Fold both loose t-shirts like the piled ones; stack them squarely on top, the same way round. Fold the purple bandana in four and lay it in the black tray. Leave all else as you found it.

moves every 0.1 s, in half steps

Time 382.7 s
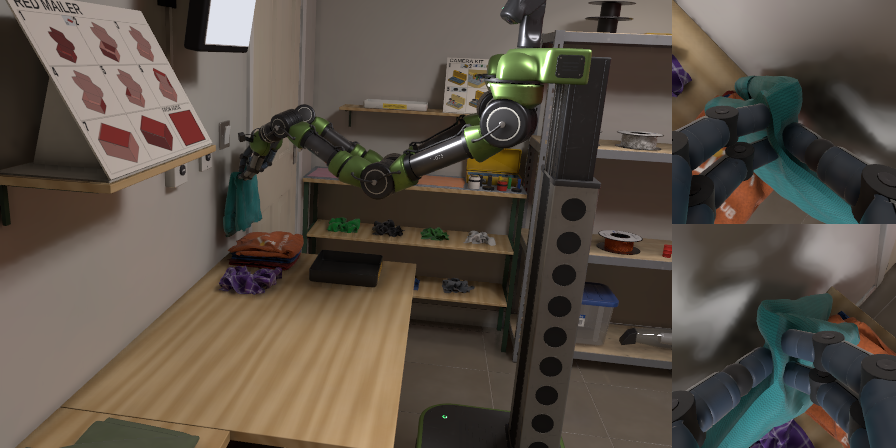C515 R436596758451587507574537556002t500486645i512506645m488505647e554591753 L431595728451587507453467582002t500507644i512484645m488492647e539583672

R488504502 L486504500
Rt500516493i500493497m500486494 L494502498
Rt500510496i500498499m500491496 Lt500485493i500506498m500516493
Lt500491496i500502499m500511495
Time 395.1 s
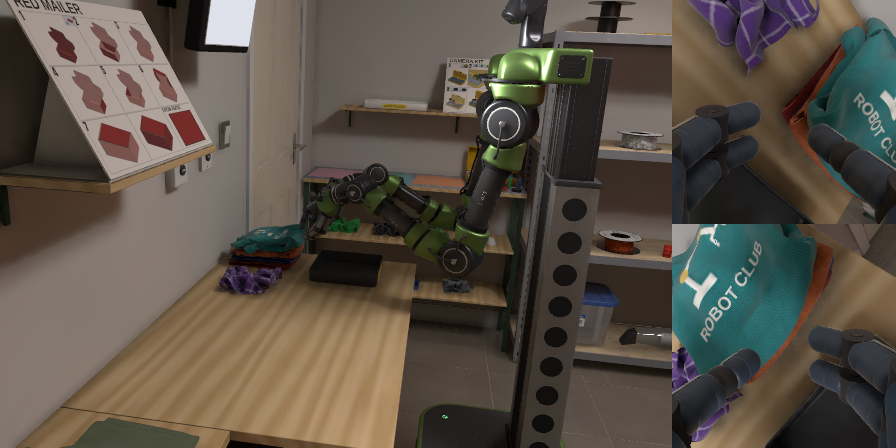C515 R491632737444582508573545551029t500477645i512523646m488523646e616630742 L483632703444582509455460580029t500523646i512477647m488477646e592629645

R484496442501494474500 L476498433495500474500
R482496441501494476500 L472500435497500476500
R480498441499496476500 L470502435497500478500
R478498439499496478500 L468502437497500480500
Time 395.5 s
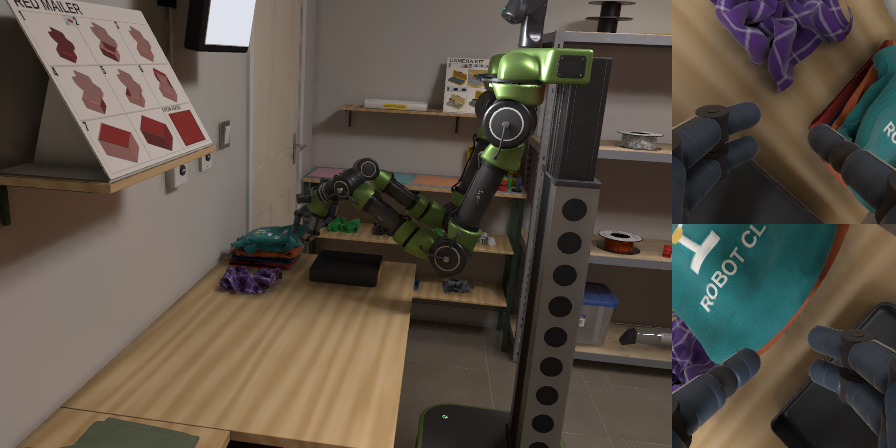C515 R489632728455589507577535553029t500477645i512523646m488523646e605628740 L479632692455589507450468581029t500523646i512477647m488477646e586627644

R476500439499496480500 L468504437497500480500
R476500439499496480500 L466504439497500480500
R474500441499496480500 L464506439497500480500
R472500441499496480500 L464506439497500480500
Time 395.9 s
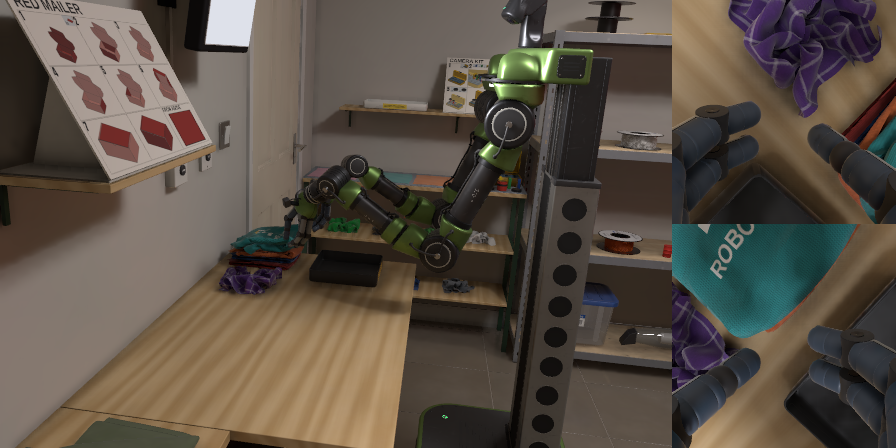C515 R484632719465593506579526555029t500477645i512523646m488523646e596624737 L474634683465593506447475581029t500523646i512477647m488477646e578624644

R470500441499494478500 L462506441497500478500
R470502443497494478500 L462508441497500476500
R468506443497496476500 L464512443497500476500
R465514447497496476500 L463518445495500476500
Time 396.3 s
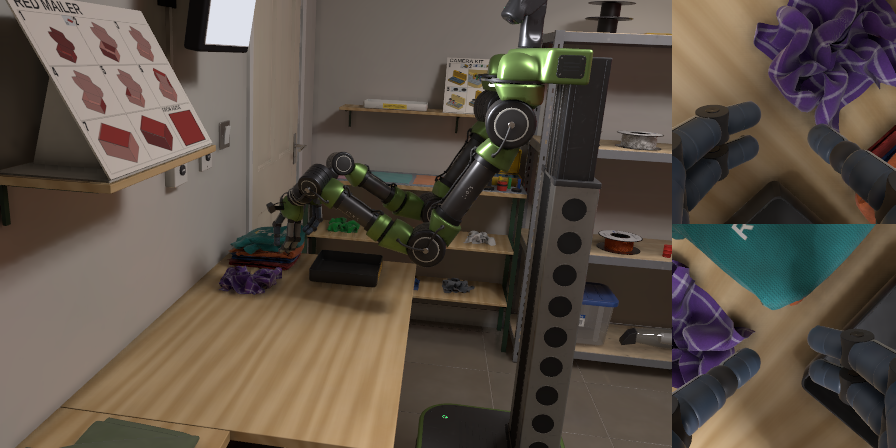C515 R479633710477597504581517557029t500477645i512523646m488523646e585619733 L468636673477597504444484582029t500523646i512477647m488477646e569620642

R465524451497496476500 L465524449495498476500
R463532455497496476500 L467528453497498478500
R463540461497496478500 L471530459497498478500
R465542465497498480500 L473532463497498480500
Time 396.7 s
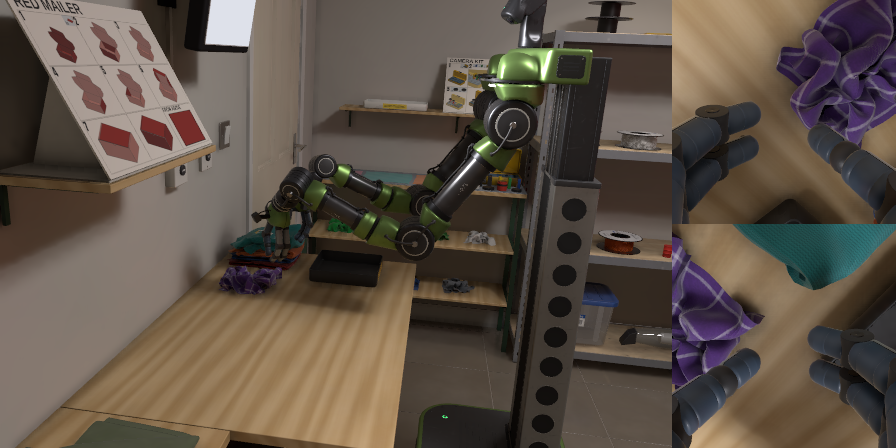C515 R474639702490599502581507558029t500477645i512523646m488523646e575612730 L462640666490599502442493581029t500523646i512477647m488477646e560616640

R467542469496498482500 L475532469496498482500
R471538475496498486500 L479530473496498484500
R476532481496498488500 L483524480498498488500
R484524486 L488518486498500492500
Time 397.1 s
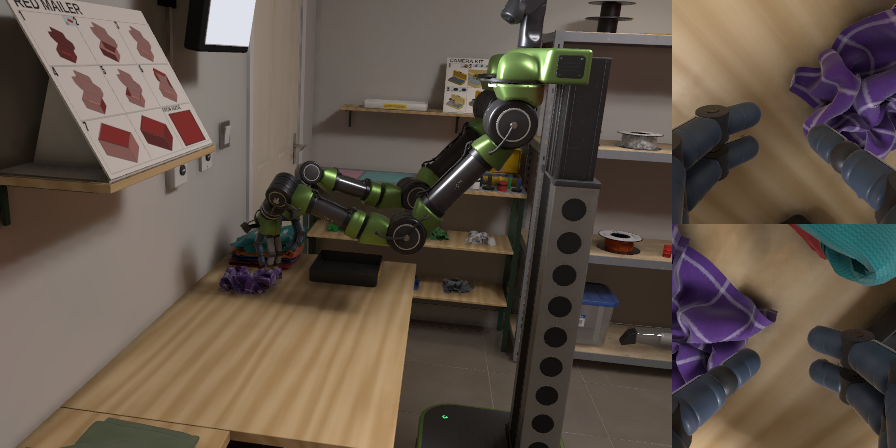C515 R469645698499600501581501559029t500477645i512523646m488523646e568606728 L459645662498600500441499581029t500523646i512477647m488477646e554611639

R490514492498500496500 L494508492
L500504496500500498500
hold
hold
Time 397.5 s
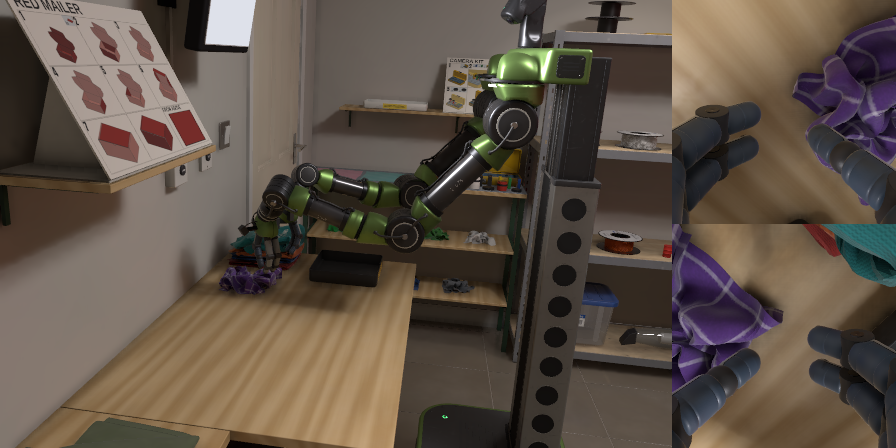C515 R468646697500600500581500559029t500477645i512523646m488523646e566604727 L458646661500600500441500581029t500523646i512477647m488477646e553610639

hold
hold
hold
L502498502
R504498502 L502496504
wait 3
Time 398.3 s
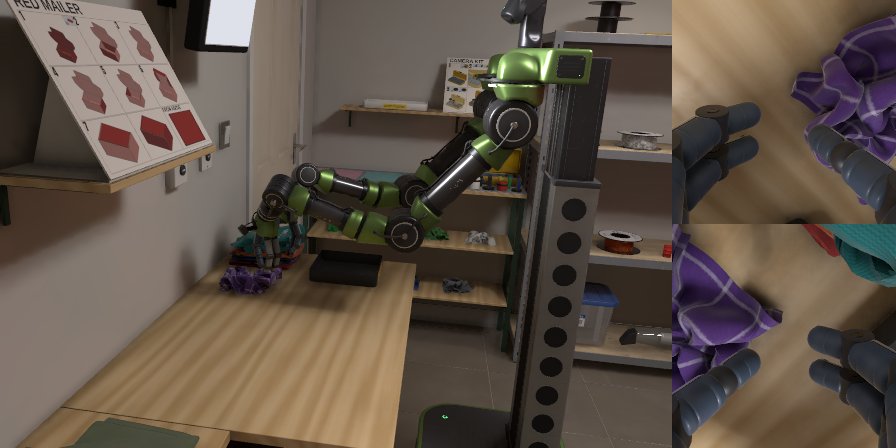C515 R468647697500600500581500559029t500477645i512523646m488523646e566604727 L458646661500600500441500581029t500523646i512477647m488477646e553610639

R502502502500498500500t500502500i500497500m500497500 L502502500500496500500t500498499i500503499m500503500
R500508504500496500500t500504499i500497499m500497499 L504508500500492500500t500496499i500504499m500502500
R498516504500492500500t500502500i500498500m500498500 L504518498500486500500t500498500i500502500m500502500
R496524506500490500500t500505499i500497499m500496499 L504526496498480500500t500497499i500503499m500502499
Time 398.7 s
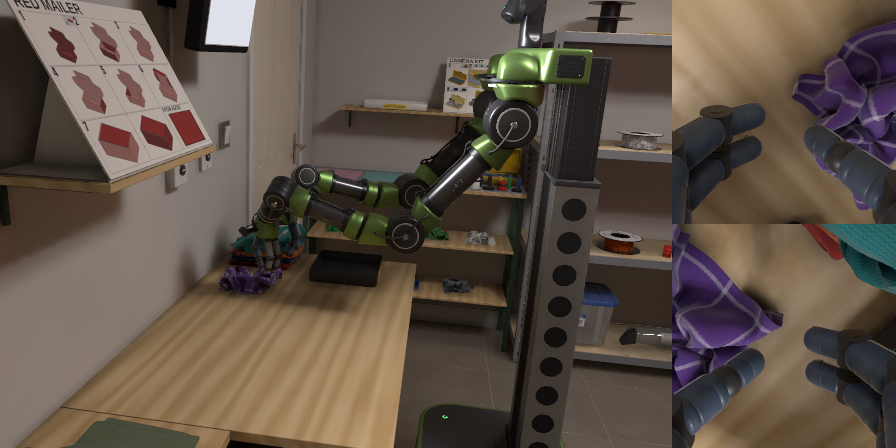C515 R467648698500600500579500561024t500479645i512520646m488520646e566604727 L458648661500600500437500578024t500521645i512480647m488479646e553611639

R496532506500490500500t500500501i500499501m500499501 L504534496498476500500t500501500i500500501m500499500
R496538508500490500500t500504499i500497500m500497500 L506540496498474500500t500501500i500499500m500501500
R498542506500490500500t500498501i500500501m500501501 L506544498500478500500t500501501i500499500m500500501
R500544504500490500500i500501500m500501500 L504544500500482502500
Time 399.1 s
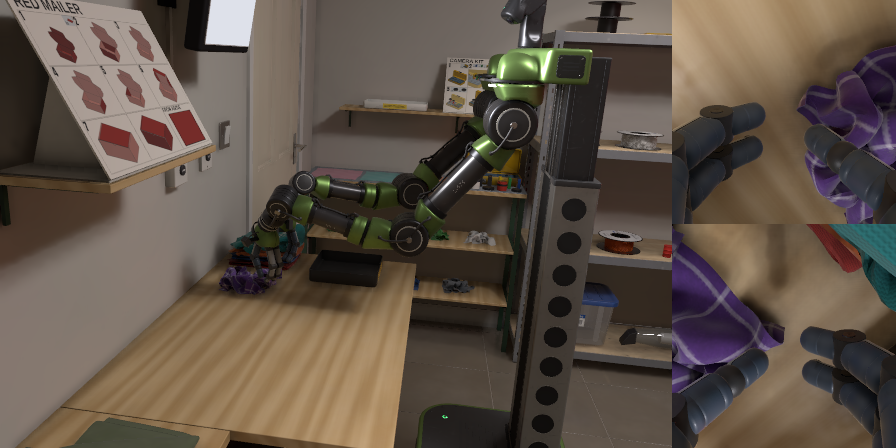C515 R467654699500600500576499565021t500481645i512519646m488519647e565603728 L459654660500600500428501569024t500521645i512480647m488480647e556613639

R502544502 L502544500500484502500
R502542502500494500500 L502544500500486502500
R502540502 L502542500
R502536500500496500500 L502536500500494500500
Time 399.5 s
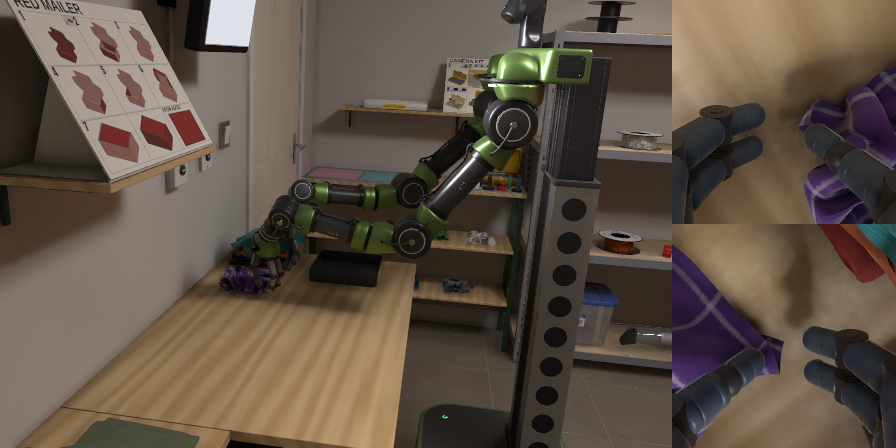C515 R466661699501600500574499568023t500479646i512520646m488520646e564602728 L459662660500600500423500564024t500521646i512480646m488480647e558614639

R502530500 L502530500500496500500
R502522500500498502500 L502522500
hold
hold
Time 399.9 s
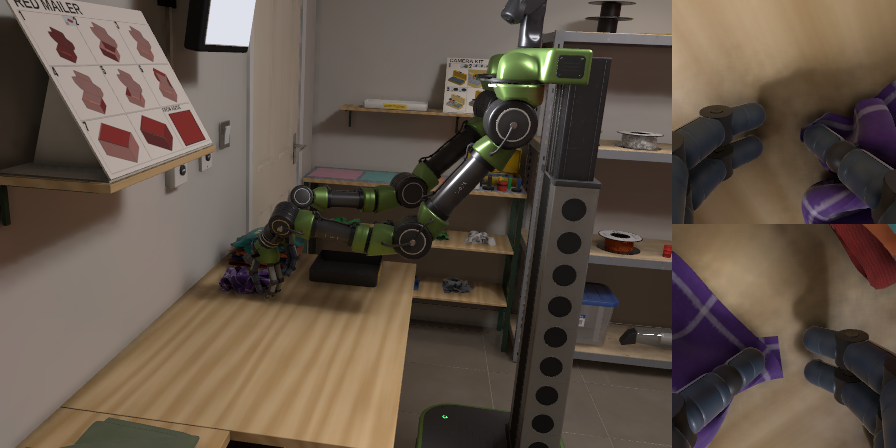C515 R466665699500600500573500568023t500479646i512520646m488520646e564602728 L459665660500600500422500563024t500521646i512480646m488480647e558614639

hold
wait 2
R502502502 L502500502
R502504502 L502504502
R502506502 L502506500
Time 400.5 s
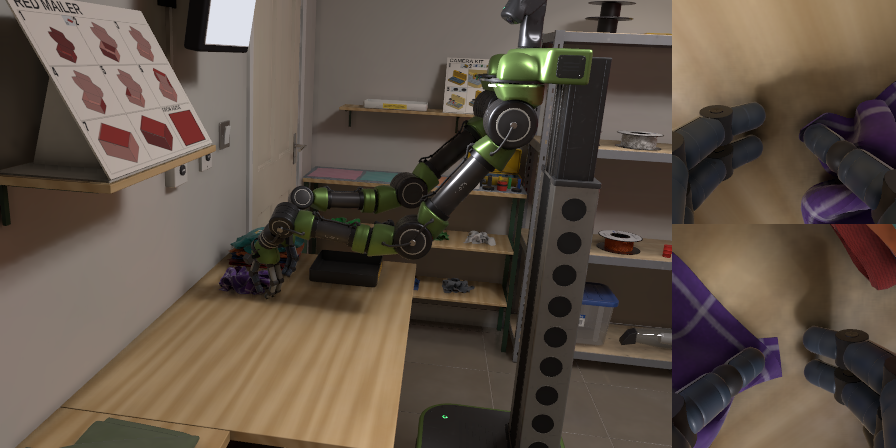C515 R466666699500600501573500569023t500479646i512520646m488520646e564602728 L459666660500600500422500563024t500521646i512480646m488480647e559614639

R502506500 L502506500
R504508500 L502506500
R504508500 L504508500
Rt500499500
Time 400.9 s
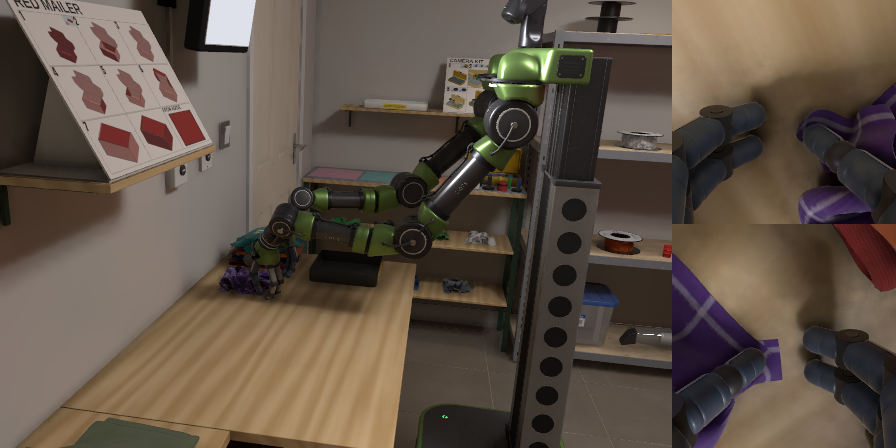C515 R466666699499600500573500569023t500480645i512520646m488520646e564602728 L459666660500600500422500563024t500521645i512480646m488480647e559614639

R504508502
hold
hold
Rt500503500i500496500m500495500 Lt500495500i500505500m500506500
hold
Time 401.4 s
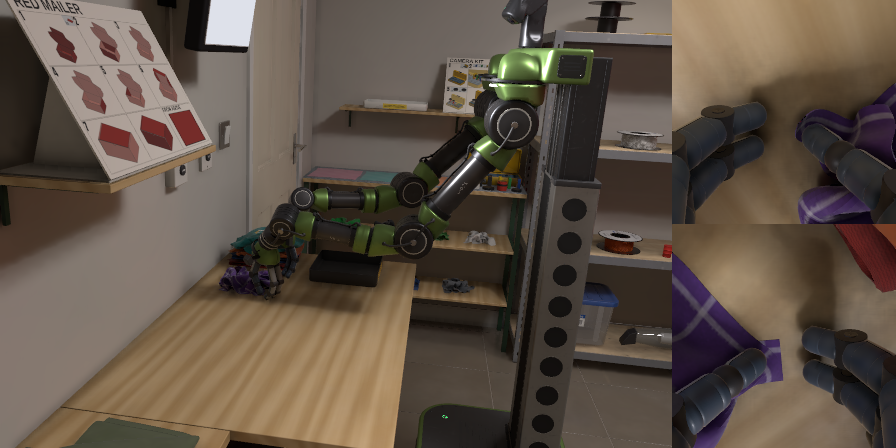C515 R466666699499600500573501569020t500481645i512518646m488518647e564602728 L459666660499600500422499563020t500519645i512482646m488482647e559614639

Rt500503501i500496500
Rt500503501i500495500m500495500 Lt500496500i500505500m500506500
Rt500503501m500495500 L504506500t500496500i500505500m500506500
Rt500504500i500495500m500495500 Lt500496500i500505500
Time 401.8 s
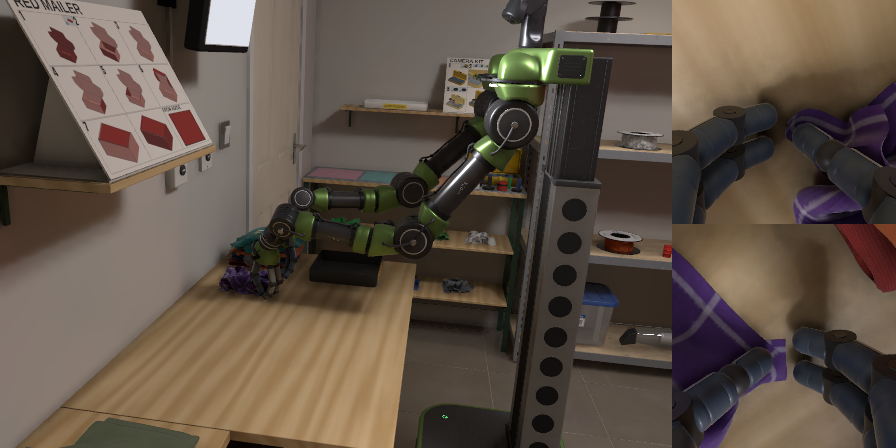C515 R466666699499600500573501569011t500485645i512513646m488512647e564602728 L459666660499600500422499563009t500513645i512488647m488488647e559614639

Rt500505500i500495500m500495500 Lt500496501i500505500m500506500
Ri500495500m500495500 Lt500496501i500505500m500505500
Rt500504500i500495500m500495500 Lt500496501i500505500m500506500
Rt500504501i500495500m500495500 L504506500t500495500i500505500m500506500
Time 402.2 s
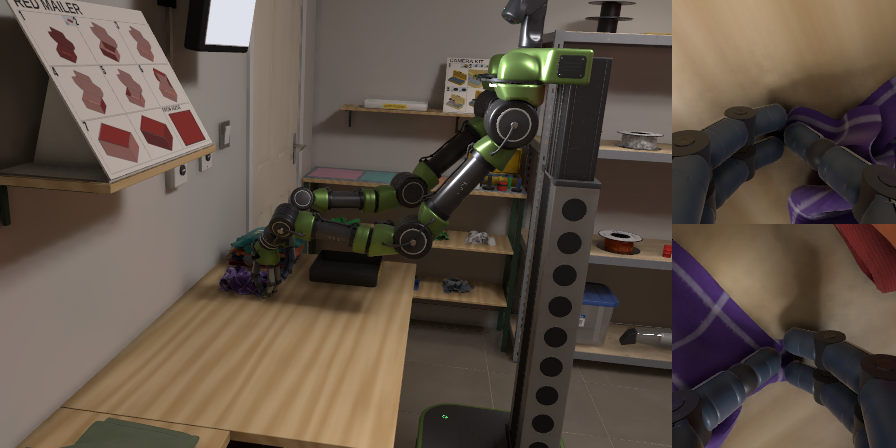C515 R466666699499600500573501568000t500490645i512508647m488507647e564602728 L458666660499600500422499563000t500508645i512493647m488494647e558614639

Ri500495500m500495500 Lt500495500i500505500m500506500
Rt500504501i500495500m500494500 Lt500495500i500505500m500505500
Rt500505500i500495500 Lt500496498i500503498m500504498
Rt500505500i500496500 Lt500487494i500511495m500512495
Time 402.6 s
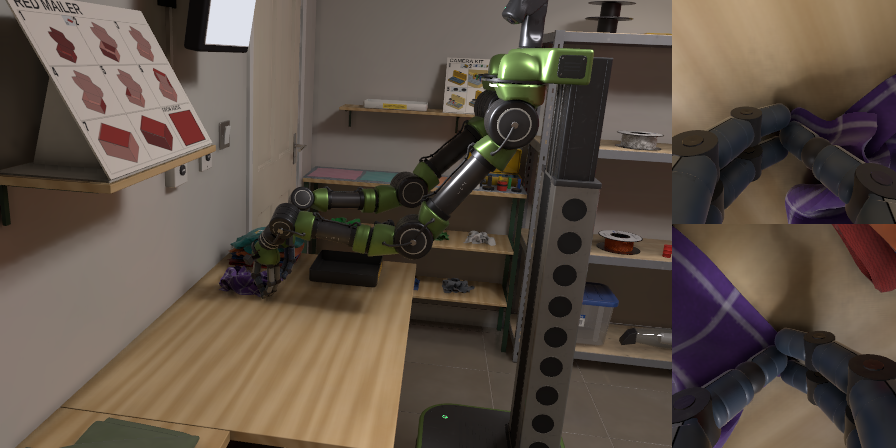C515 R466666699499600500573500569000t500493646i512503647m488504648e564602728 L459666660499600500422499563000t500506646i512495648m488496648e558614639

Ri500499499 Lt500480488i500517491m500518490
Rt500509495i500492496m500490495 Lt500478488i500518491m500519490
R506508502t500517491i500485493m500483492 Lt500480488
Rt500522487i500481490m500479489
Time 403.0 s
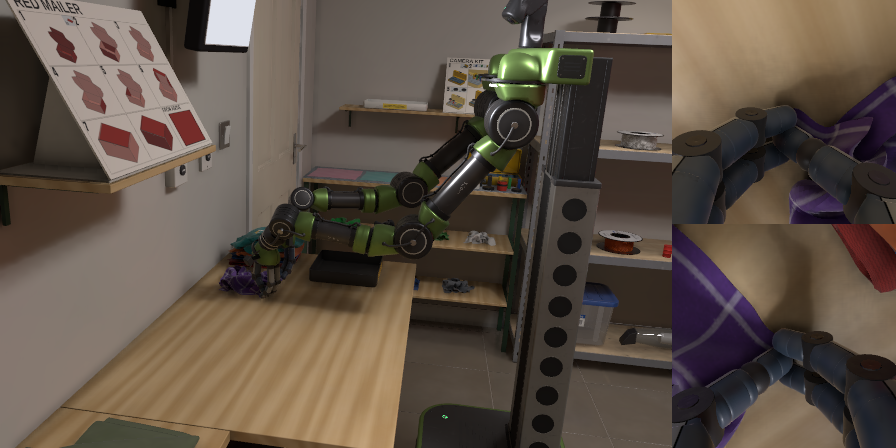C515 R466666699500600500573500569000t500497645i512502647m488502647e564602728 L459667660500600500422500563000t500502644i512499646m488499646e559614639

hold
L502506500
hold
R502506500
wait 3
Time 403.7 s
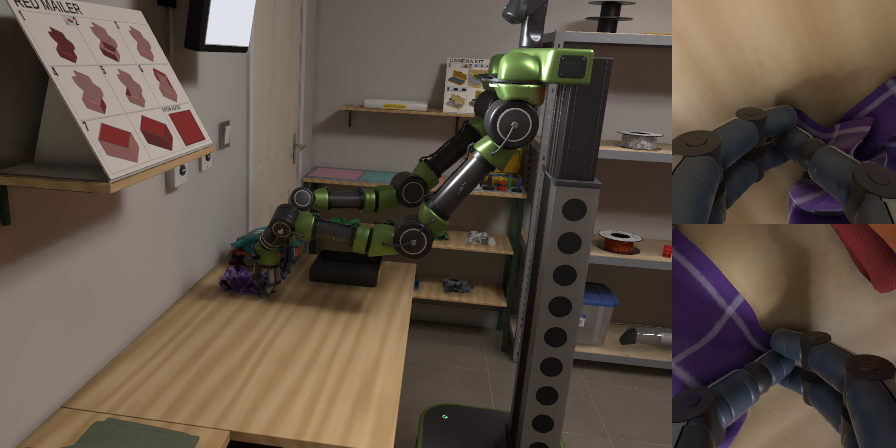C515 R466666699500600500573500569000t500498644i512501646m488501647e564602728 L459667660500600500422500563000t500502644i512499646m488499646e558614639

R504500500 L502498500
R504490500 L500490500500500502500
R504476498500500502500 L500474500500500504500
R502460498500500506500 L500458498500500506500
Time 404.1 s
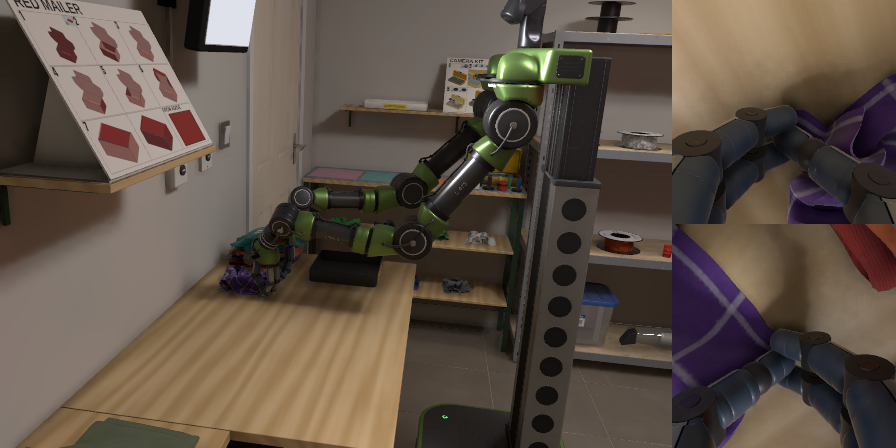C515 R466665699500600500573500568000t500498644i512501646m488500647e564602728 L458665660499600500422499563000t500502644i512499646m488500646e559615639

R504444498500500508500 L502444496500500508500
R504436498502500508500 L504436494500502508500t500482489
R504434498502500508500 L502432490502504510500
R504432498502500510500 L502432486502504510500
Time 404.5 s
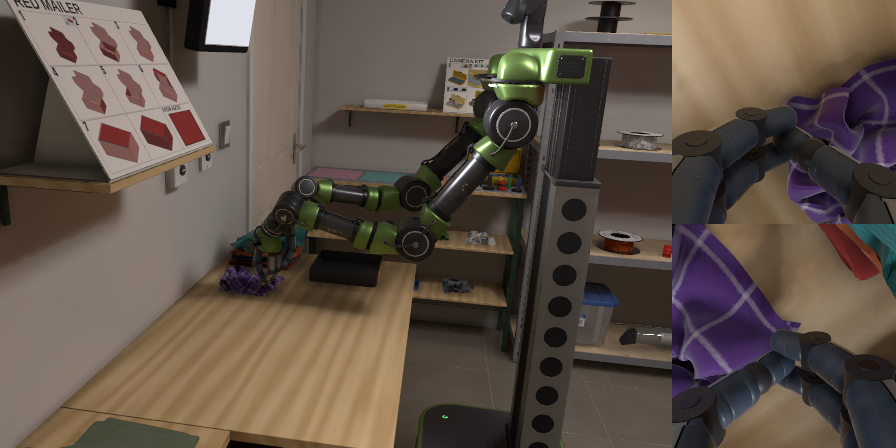C515 R466655698495600501573503569000t500498644i512501646m488500647e567605728 L458655659494600501423495564000t500502644i512499646m488500646e560616639

R506434498502500510500t500497501i500503500m500502500 L502432482502506510500
R508434498502500510500m500504500 L505432478500506510500t500499500i500500499m500500499
R510434498502500510500t500498501 L505434476500508510500
R508434498502500512500t500506498i500496498m500496498 L507434474500508512500t500497499i500502499m500502498
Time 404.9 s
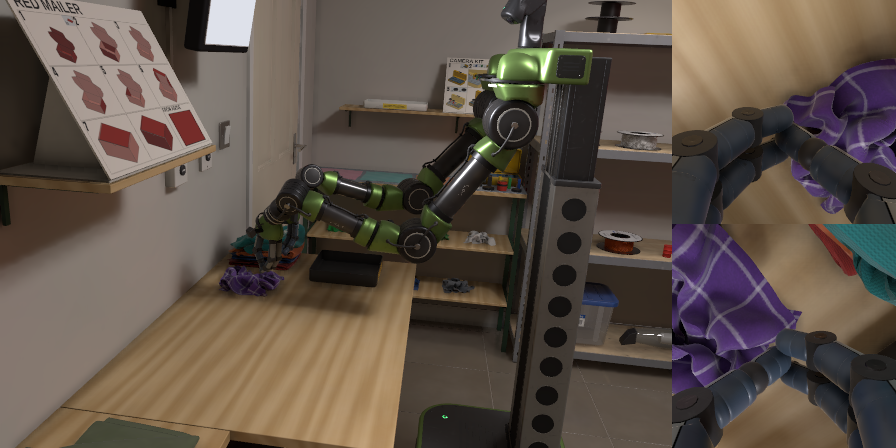C515 R467645698489599502572507569000t500496645i512504646m488504647e569607728 L459645655488599501426491566000t500503644i512497646m488497647e561616637

R510436498502500512500t500507497i500494497m500494497 L505436472502508512500t500494497i500505498m500505497
R510436496502500512500t500502499i500498499m500498499 L507436472500508512500t500496498i500504498m500503498
R512436496502500512500t500499501i500499500m500500499 L507436472500508512500t500501500i500501500m500500499
R510434496502500512500t500499500 L507434472500510512500m500499500
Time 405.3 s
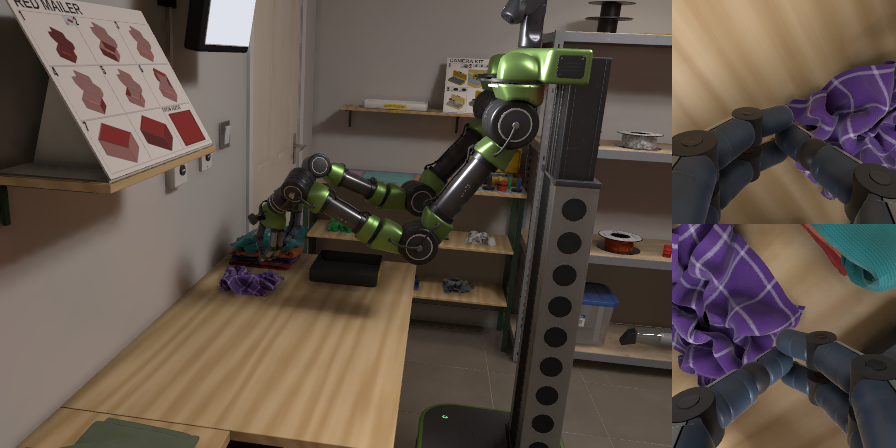C515 R468635697482598503572511569000t500496645i512504647m488504646e571608727 L459635651482598502430486570000t500504644i512496646m488496646e561617635

R512436496502500512500 L509434472500510512500m500501500
R512436496502500512500 L509434472500508512500t500499500
R514436498502500510500m500498500 L509436472500508512500i500501499
R514436498502500510500t500501500i500499499 L511436472500508512500t500499500
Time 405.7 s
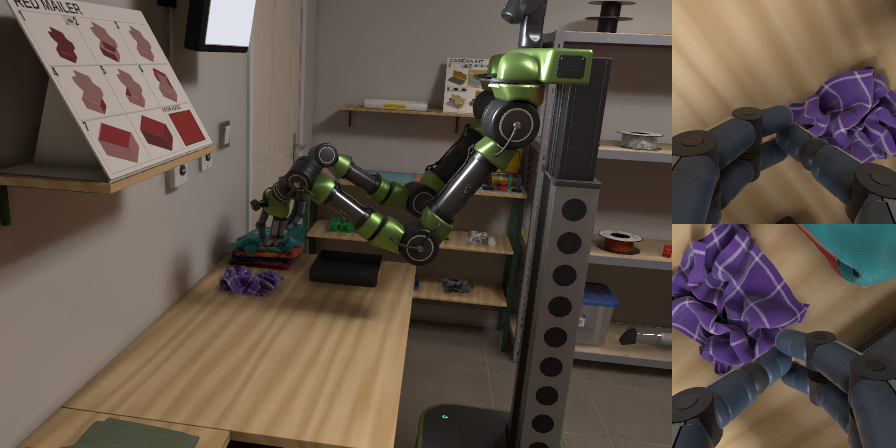C515 R469626697477597503571515569000t500496645i512504647m488504646e572609727 L460626647476597503434481572000t500504645i512496647m488496647e561616633

R516436496502500512500 L513436472500508512500t500500499m500500499
R516436496502500512500 L513436472500508512500t500500499
R518436496502500512500t500500499m500499499 L515436472500508512500
R518438496502500512500t500500499 L515436470500508512500t500499500m500501500
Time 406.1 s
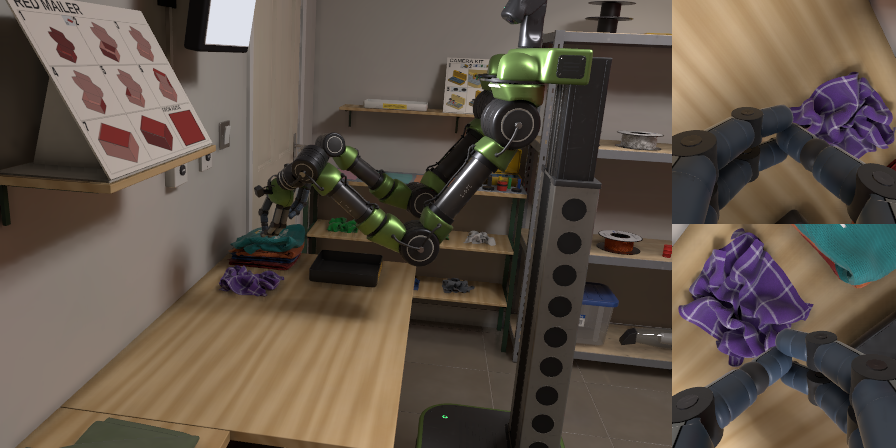C515 R472615696470595504570519569000t500496644i512504646m488504647e572609726 L462615642469595504439477576000t500504644i512497646m488496646e560616630

R520438495502500512500 L515438470500508512500
R520440495502500512500t500502499i500498499m500498499 L517438470500508512500
R520442497502500512500t500502500 L517442472498508512500
R518448496502500510500 L515448476498508510500
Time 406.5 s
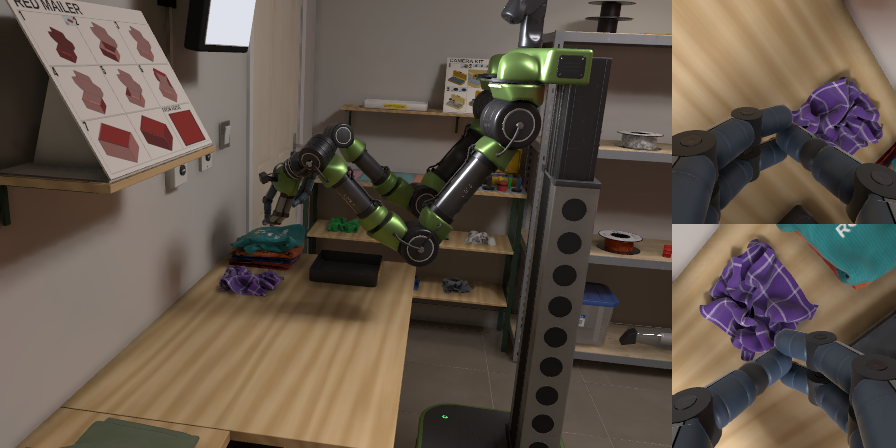C515 R474606695463593505568523569000t500496644i512504646m488504646e573610725 L464606637463593505444473578000t500504644i512496646m488496646e559615628

R516458498502500508500 L513458480498506508500
R512470498502500506500i500499500 L510468486500504506500
R508480500t500501500m500499500
hold
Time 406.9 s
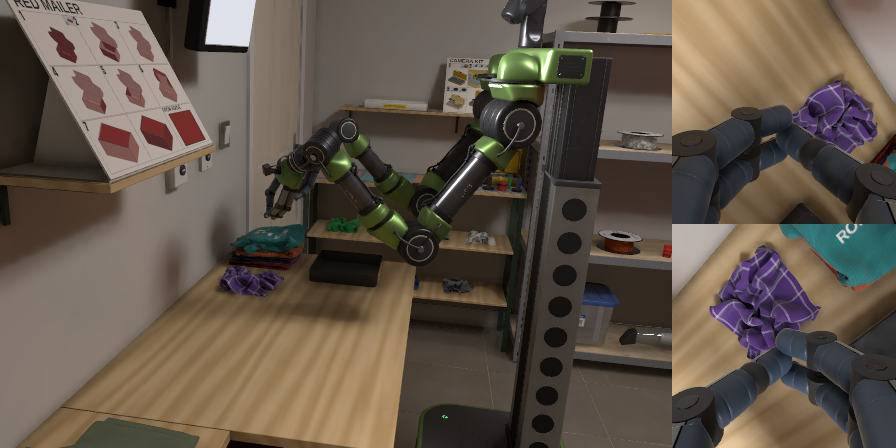C515 R475601694461592506568524569000t500496645i512504647m488504647e573609724 L465601634460592506447472580000t500504644i512496646m488496646e559614626

Rt500500499
Rt500499500i500499500
Rt500500499
Rt500501500i500499499
Rm500499499
hold
hold
hold
hold
hold
hold
hold
hold
hold
hold
hold
hold
hold
Lt500500499i500501500
hold
hold
hold
hold
Lt500499500
hold
Rm500498499
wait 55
Rm500499499
hold
Ri500498499
Rt500501499
hold
Rm500498500
L502500502t500501500i500499500m500500499
L502506506498500498500t500507501i500493500m500493500
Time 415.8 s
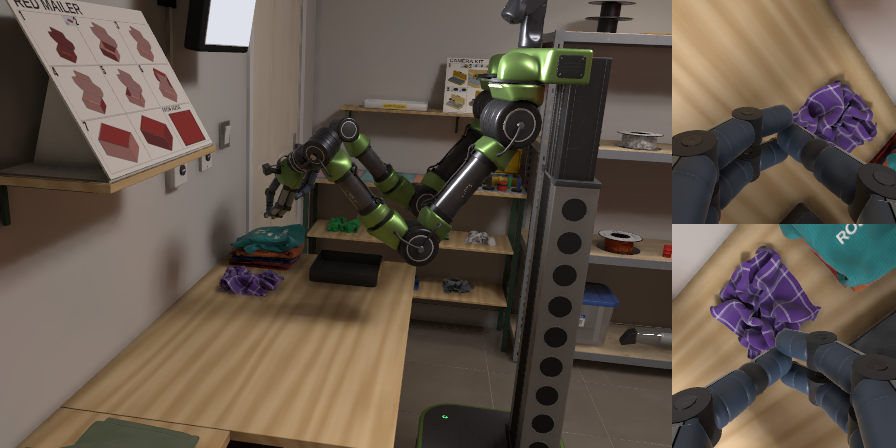C515 R476601694461592506568524569000t500496644i512504646m488504647e573609724 L465601634460592506447472580000t500505644i512496646m488496646e559614626

L500516512t500515501i500486500m500486500
L499530520498500494500t500517501i500484501m500486501
L497542528498500492500t500511501m500488501
L495552532498500490500i500494500
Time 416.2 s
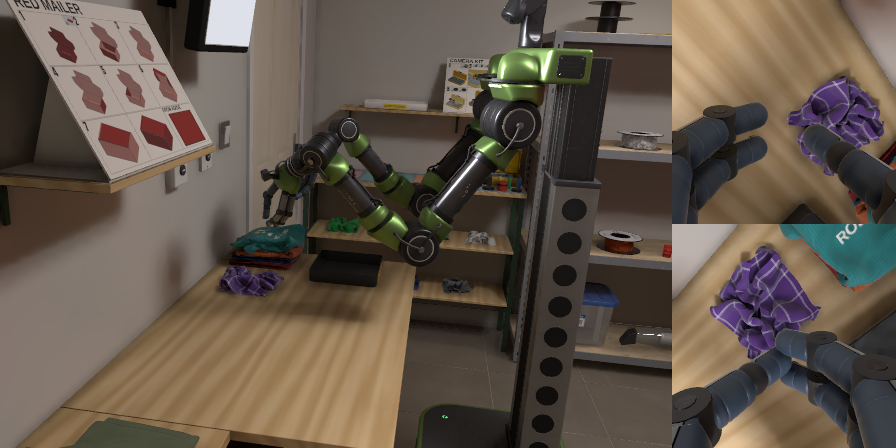C515 R476601694461592506568524569000t500496644i512504646m488504647e573609724 L464606637463593505446474580023t500521645i512481647m488481647e559615627

L495558536498500488500t500501500m500497500
L495562536496500488500
L495564536496500486500
L495564534496500486500t500499500
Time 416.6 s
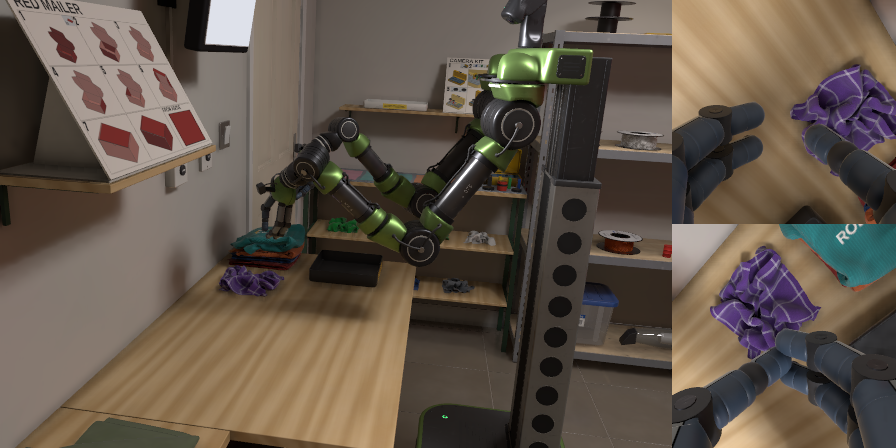C515 R476601694461592506568524569000t500496644i512504646m488504647e573609724 L463616643470595504444479580025t500522645i512480646m488480647e560616630

L495566534496500486500i500501500
L495566534496500486500
L495568532496500484500
L497568530496500484500
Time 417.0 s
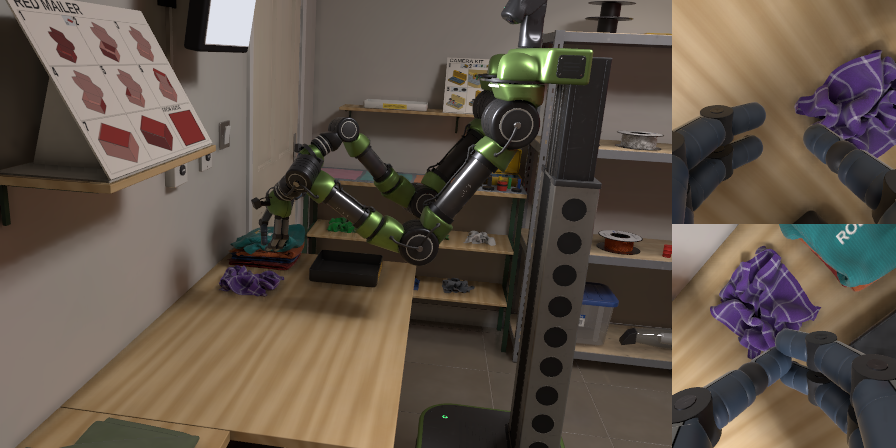C515 R476601694461592506568524569000t500496644i512504646m488504647e573609723 L462627647479598502443486581024t500521645i512480646m488480647e561616633

L497568530496500484500
L497568528494500484500
L495568528494500484500
L495568526494500484500
